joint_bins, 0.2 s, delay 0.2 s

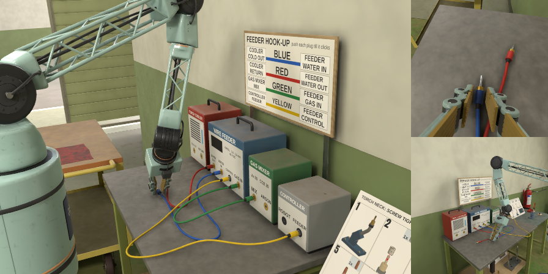R joints -23 68 131 -48 -47 -23, 509 397 29, 2 59 -80, 100 -4 0, 28. Torso joints 350. Camera 117 -1075 726, 37 88 -31, 92 -40 -5

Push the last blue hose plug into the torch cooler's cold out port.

128 128 128 128 128 128 0 128
